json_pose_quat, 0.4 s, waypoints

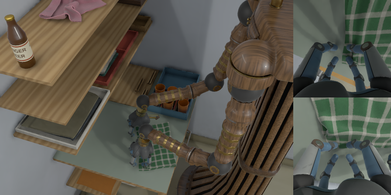R 600 -18 23, 16 6 -98, 40 91 12, 46, tips 0 -33 179, 33 0 179, 0 33 179, -33 0 178. L 527 179 23, 16 6 -99, -40 -91 -12, 46, tips 0 33 179, 33 0 179, 0 -33 179, -33 0 179. Base. Camera 206 1070 1594, 19 -65 -74, -96 -27 -2
{"right": {"position": [0.600, -0.018, 0.023], "rotation": [0.074, 0.209, 0.974, 0.046], "gripper": 0.046, "thumb": [0.000, -0.033, 0.179], "index": [0.033, 0.000, 0.179], "middle": [0.000, 0.033, 0.179], "ring": [-0.033, 0.000, 0.178]}, "left": {"position": [0.527, 0.179, 0.023], "rotation": [0.046, -0.974, 0.209, -0.073], "gripper": 0.046, "thumb": [0.000, 0.033, 0.179], "index": [0.033, 0.000, 0.179], "middle": [0.000, -0.033, 0.179], "ring": [-0.033, 0.000, 0.179]}, "base": [0.000, 0.000, 0.000]}

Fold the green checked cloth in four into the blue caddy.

{"right": {"position": [0.598, -0.019, 0.028], "gripper": 0.047, "thumb": [0.000, -0.034, 0.179], "index": [0.034, 0.000, 0.180]}, "left": {"position": [0.523, 0.179, 0.028], "rotation": [0.049, -0.974, 0.209, -0.075], "thumb": [0.000, 0.034, 0.179], "middle": [0.000, -0.032, 0.179], "ring": [-0.033, -0.001, 0.179]}}
